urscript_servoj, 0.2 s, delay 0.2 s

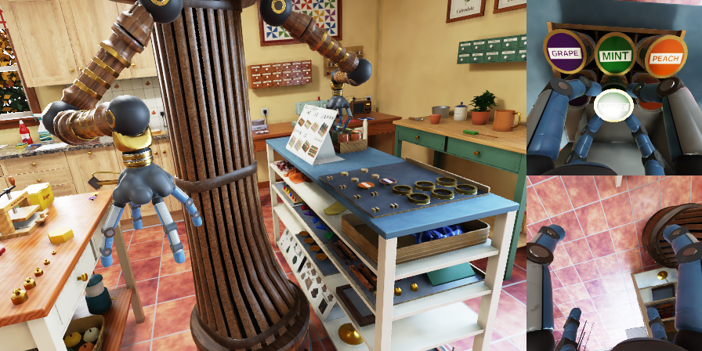R joints -62 -48 69 122 45 -98 -81, 376 -506 155, 0 0 -100, 0 100 0, 195, tips 0 -110 179, 109 0 179, 0 109 179, -109 0 179. L joints 54 54 90 88 -54 -89 57, -47 837 138, 0 0 -100, 95 32 0, 63, tips 0 40 178, 42 0 178, 0 -42 179, -41 0 178. Torso joints 642. Base. Camera 1030 -733 505, -71 62 -33, 68 73 -9
servoj([-1.0858, -0.8449, 1.2095, 2.1377, 0.7851, -1.7055, -1.4061]) # right
rq_move(0) # right
set_thumb([0.000, -0.110, 0.179]) # right
set_index([0.109, 0.000, 0.179]) # right
set_middle([0.000, 0.109, 0.179]) # right
set_ring([-0.109, 0.000, 0.179]) # right
servoj([0.9471, 0.9394, 1.5687, 1.5286, -0.9426, -1.5471, 0.9882]) # left
rq_move(173) # left
set_thumb([0.000, 0.040, 0.178]) # left
set_index([0.042, 0.000, 0.178]) # left
set_middle([0.000, -0.042, 0.179]) # left
set_ring([-0.041, 0.000, 0.178]) # left
set_torso([0.642])
set_base([0.000, 0.000, 0.0000])

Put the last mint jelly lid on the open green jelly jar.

servoj([0.9497, 0.9158, 1.5818, 1.4925, -0.9186, -1.5119, 1.0047]) # left
rq_move(192) # left
set_thumb([0.000, 0.040, 0.179]) # left
set_index([0.040, 0.000, 0.178]) # left
set_middle([0.000, -0.040, 0.178]) # left
set_ring([-0.040, 0.000, 0.178]) # left
set_base([0.000, 0.000, -0.0002])
